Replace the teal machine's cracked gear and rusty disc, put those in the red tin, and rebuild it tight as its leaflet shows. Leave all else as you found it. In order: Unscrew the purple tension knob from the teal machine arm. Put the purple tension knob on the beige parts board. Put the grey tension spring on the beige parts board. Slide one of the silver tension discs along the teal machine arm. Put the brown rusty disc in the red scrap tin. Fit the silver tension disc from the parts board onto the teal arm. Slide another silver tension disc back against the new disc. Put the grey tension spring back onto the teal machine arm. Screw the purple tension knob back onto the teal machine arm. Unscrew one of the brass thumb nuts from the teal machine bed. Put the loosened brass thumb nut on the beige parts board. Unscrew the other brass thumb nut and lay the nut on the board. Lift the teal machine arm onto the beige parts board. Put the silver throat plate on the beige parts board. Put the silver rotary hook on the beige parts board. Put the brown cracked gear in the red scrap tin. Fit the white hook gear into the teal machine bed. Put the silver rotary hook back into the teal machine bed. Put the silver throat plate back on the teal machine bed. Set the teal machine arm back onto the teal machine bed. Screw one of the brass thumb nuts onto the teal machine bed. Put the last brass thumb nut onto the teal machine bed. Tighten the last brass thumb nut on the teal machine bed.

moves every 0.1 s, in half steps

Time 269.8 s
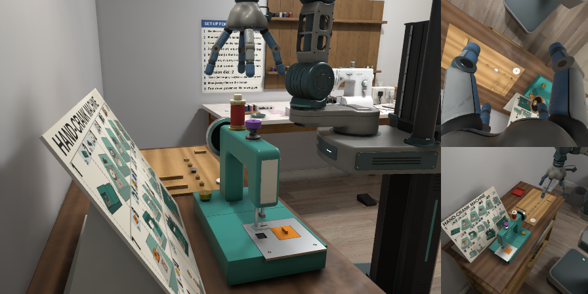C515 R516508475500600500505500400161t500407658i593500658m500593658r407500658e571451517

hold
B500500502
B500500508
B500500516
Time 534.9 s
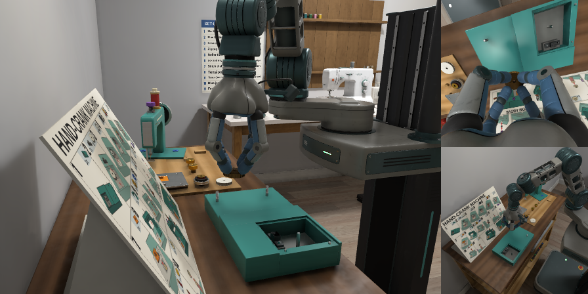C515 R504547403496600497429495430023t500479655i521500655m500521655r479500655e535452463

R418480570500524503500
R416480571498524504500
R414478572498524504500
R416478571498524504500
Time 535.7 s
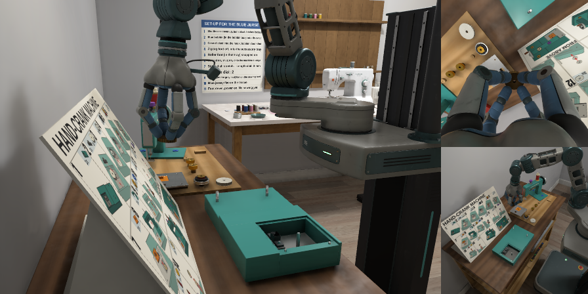C515 R469539434490599497410490459023t500479655i521500655m500521655r479500655e527450480

R416480571498524504500
R417480573498524504500
R416480571498524504500
R418480570498524504500m500494497r505500498
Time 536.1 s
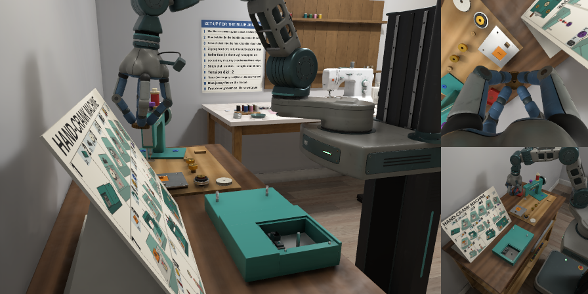C515 R451534450487599497404487475023t500479655i521500655m500521655r479500655e521452485

R416478571498524504500m500495498r504500498
R418480570498524504500m500494497r505500498
R418484570498524504500
R424498572498524504500t500503499i493500497m500492497r506500498
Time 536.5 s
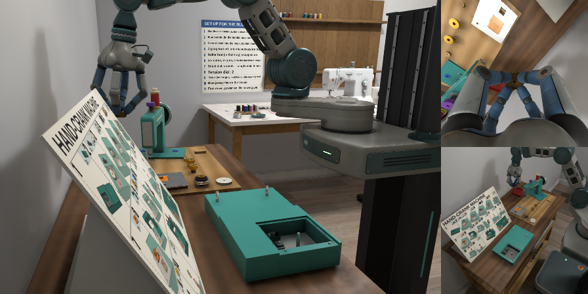C515 R433530465485599498401485493023t500479655i521500655m500521655r479500655e512456489

R433516572498524504500t500504498i491500496m500491496r508500497
R443540572498524504500t500505498m500490496r508500496
R450558574498524504500m500490495
R455568574498524504500e470538533
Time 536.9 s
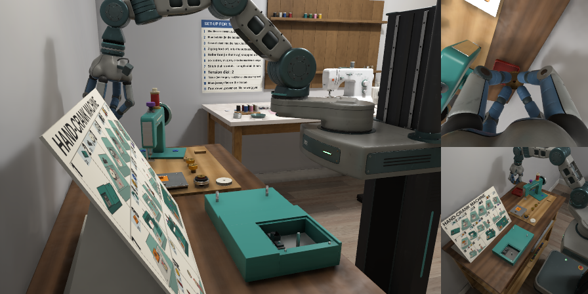C515 R422540481483599499402483511023t500479655i521500655m500520656r479500655e504463493

R459570572497524505500
R465572561498520504500
R473570546498514504500
R485562523500508503500
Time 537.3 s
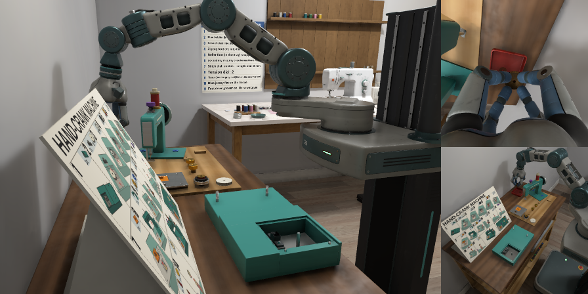C515 R415555492481598500405482524023t500479655i521500655m500520656r479500655e497471499

R496550508
R500530500
Rt500502499i495500498m500495497r504500498
hold
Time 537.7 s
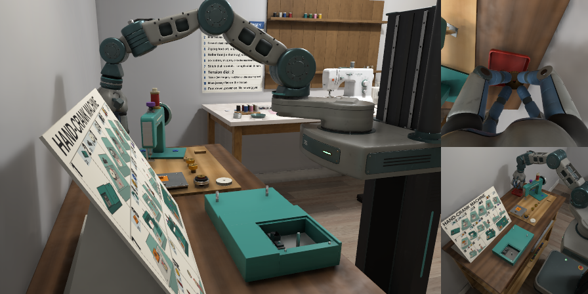C515 R415560493481598500405481524023t500479655i521500655m500521655r479500655e496474499

hold
R502512499m500495498
R502524499
R500536500
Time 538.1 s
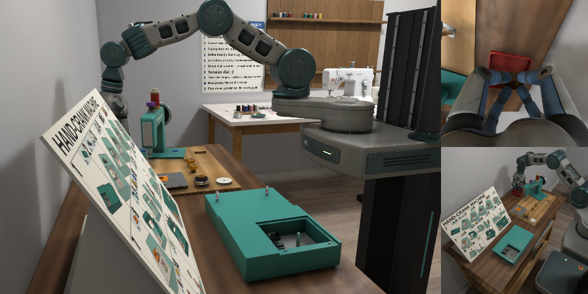C515 R415563493481598501405481524023t500479655i521500655m500521655r479500655e495475499

R500538500
R502538499
R500534500
R500526500
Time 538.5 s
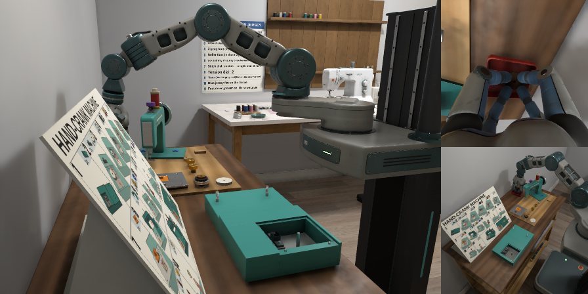C515 R415571493481598501405481524023t500479655i521500655m500521655r479500655e493478499

R501518502
hold
R500502500
hold
hold
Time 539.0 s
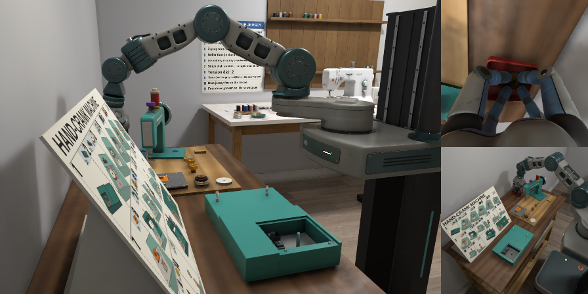C515 R415573493481598500405481524023t500479655i521500655m500521655r479500655e493479499

R500500500
Rt500501500i498500499m500498499r501500499
Rt500497501i503500501m500503501r497500501
Rt500494502i506500502m500506502r494500502
R500496500m500507502r494500503
R500480500
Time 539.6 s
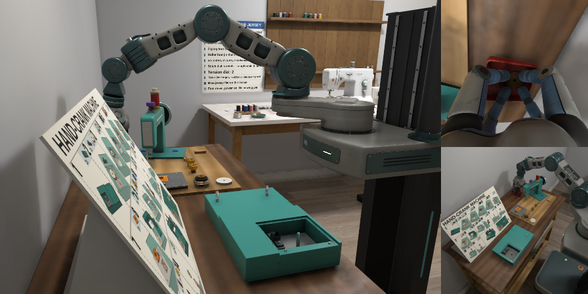C515 R415573493481598500405481524032t500474657i525500657m500525657r475500656e493479499

R500458500
R502428499r499500500
R500406494500498500500t500494500i507500500m500506500r494500500e520468502
R496398477502488499500t500490500i511500500m500510500r490500500e515478493
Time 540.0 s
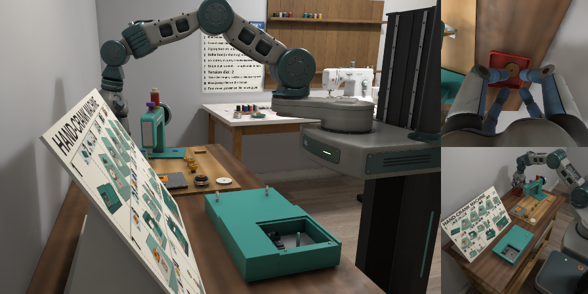C515 R415562493480598500405481524036t500473657i527500657m500527657r473500658e496473499

R498406460503476497500e506482479
R515422443503468495500r494500500
R538436436503464495500
R561448436503464495500
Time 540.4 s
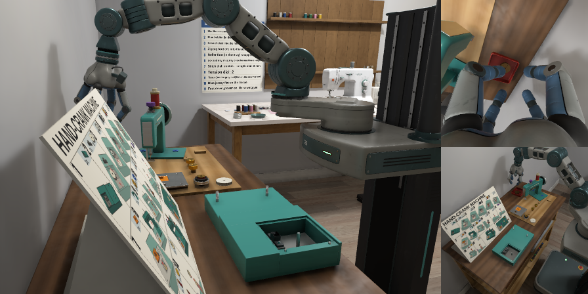C515 R417543483482598499402482506055t500463657i537500657m500537657r463500658e500467495

R574454435503466495500
R579458436503466495500
R580462437503466495500
R584476447505464493500
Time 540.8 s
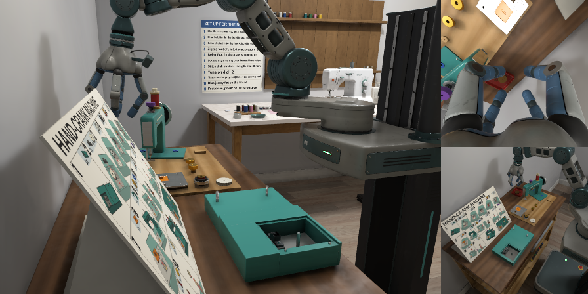C515 R432533470485599497403485480055t500463657i538500657m500537657r463500658e511457492

R589492456505464493500
R595512472502466493500
R598526483502466493500
R602536490504466492500
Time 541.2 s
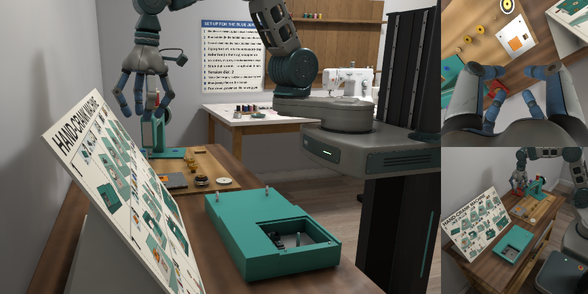C515 R454534461490599497412490453055t500463657i538500657m500537657r463500658e523451493

R603540489505464493500e549488521
R603542492503464495500e549488521
R604540493503466495500
R603540492502466493500
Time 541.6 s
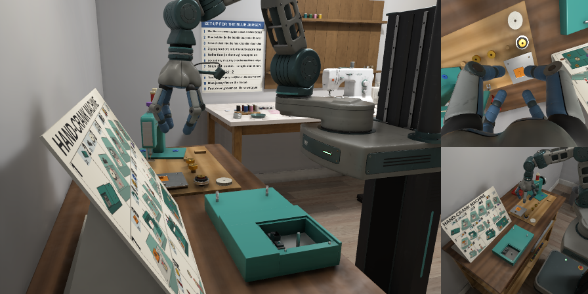C515 R476543459494600498427494432055t500463657i538500657m500537657r463500658e534447497

R602540490502466493500
R601540493503466495500
R594544491503466495500
R567552493503476495500
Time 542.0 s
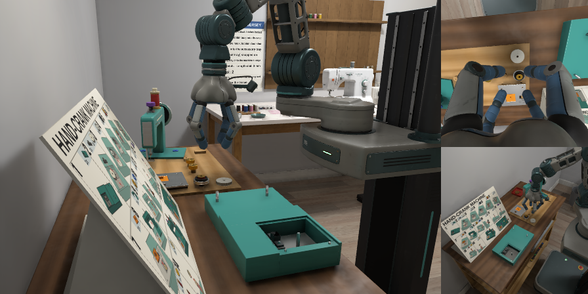C515 R497552457498600499446498416055t500463657i538500657m500537657r463500658e541445498

R540556498502486496500
R517556499
R506548500
R500528500
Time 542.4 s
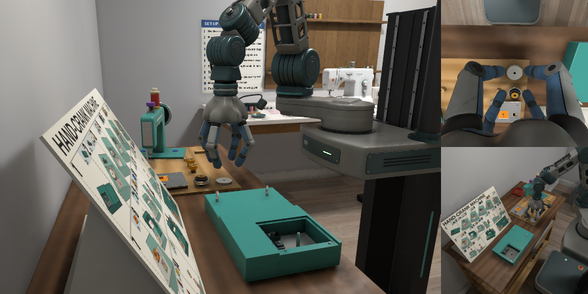C515 R503562456500600500452500412055t500463657i538500657m500537657r463500658e538447493

hold
hold
hold
R497514500t500505500i496500500m500496500r505500500
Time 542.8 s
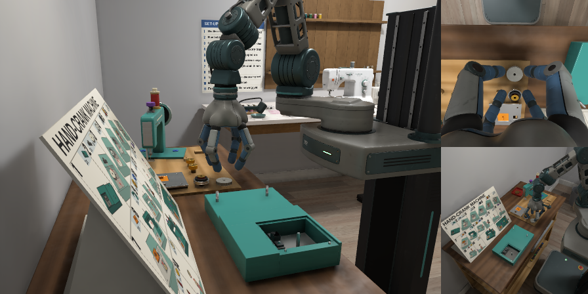C515 R503564456500600500452500412055t500463657i538500657m500537657r463500658e538447493

R497528500
R499534498t500505500i496500500m500496500r505500500
R499530498t500503500i496500500m500496500r504500500
R500526500i497500499m500497499r504500498
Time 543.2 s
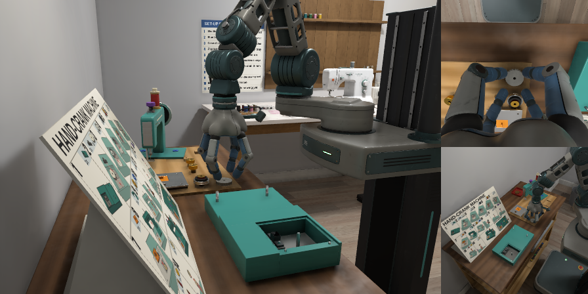C515 R502570456500600500452500412045t500468657i533500657m500533657r468500658e534450489

R500522500t500505498i492500498m500492498r509500497
R500514500t500501499i498500499m500498499r503500499
Rt500504498i494500498m500494498r506500498
Rt500499501i501500501m500501501r498500501
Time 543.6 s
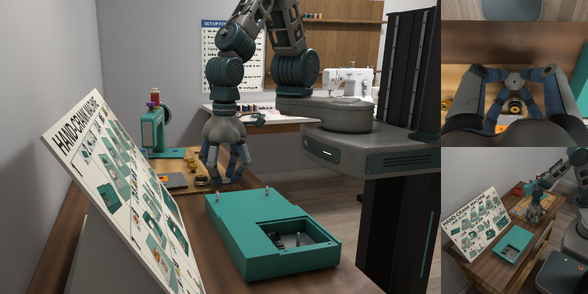C515 R502574456500600500452500412036t500472656i528500655m500527655r474500655e533451488

Rt500502500i496500499m500496499r503500499
Rt500506502i494500502m500494502r500500502
Rt500508501i493500502
Rt500503501i499500502m500499502r501500502
Rt500497500i496500500m500496500r503500501
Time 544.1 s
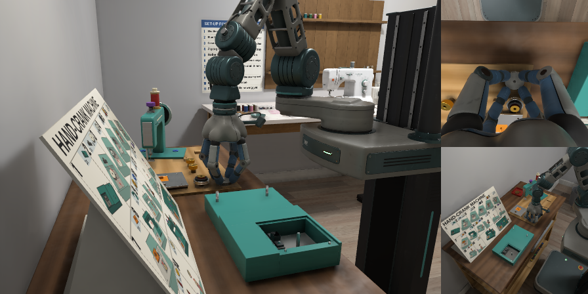C515 R502573456500600500452500412029t500476658i524500658m500524658r475500657e533451488

Rr504500500
Rt500505499i495500498m500495498r503500499
Rt500509497i491500496m500492496r507500496
Rt500510497i490500496m500491496r508500496
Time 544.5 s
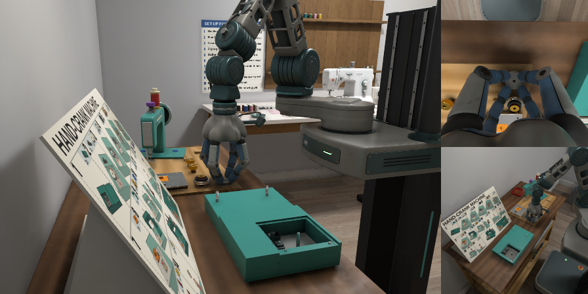C515 R502573456500600500452499412026t500476658i522500657m500521657r477500657e533451488

Rt500507497i491500496m500492496r507500496
Ri490500495m500491495r508500496
R500500500t500508497i489500495m500489495r509500496
R500484500i488500494m500488494r510500495
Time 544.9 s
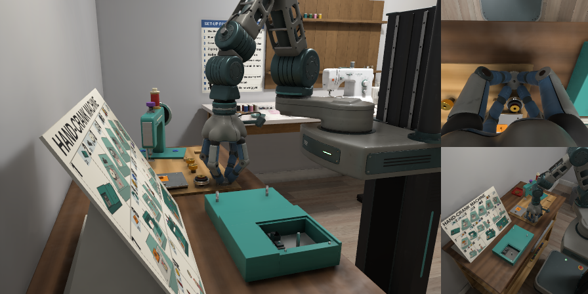C515 R502573456500600500452500412022t500479657i520500657m500520656r479500656e533451488

R500462500t500509496i487500494m500487494r512500495
R502438499
R504426492
R511436470
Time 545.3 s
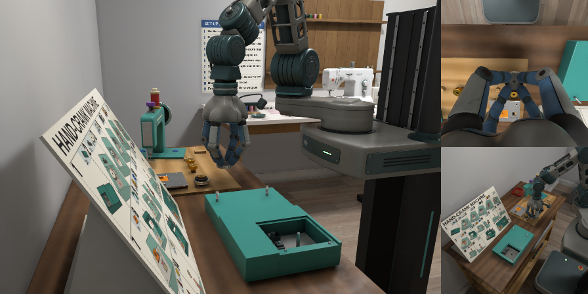C515 R503560455499600500452499413022t500479657i520500657m500520656r479500656e539446494

R520458446
R531480422
R538494405e496510451
R541500400
